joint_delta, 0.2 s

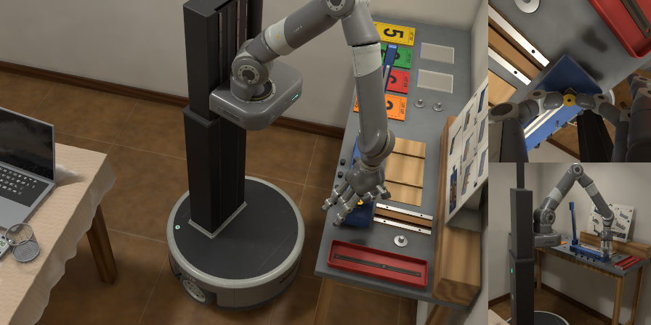R joints -21 36 -34 117 21 43 71, 529 -62 71, 0 0 -100, -44 -90 0, 16, tips 0 -21 158, 30 98 176, 0 18 160, -30 106 172. Torso joints 783. Base. Camera 921 -1196 1495, -40 54 -74, 79 61 2

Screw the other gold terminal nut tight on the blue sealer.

R515494518502487489455502t500498500i500500500m500502500r500501500
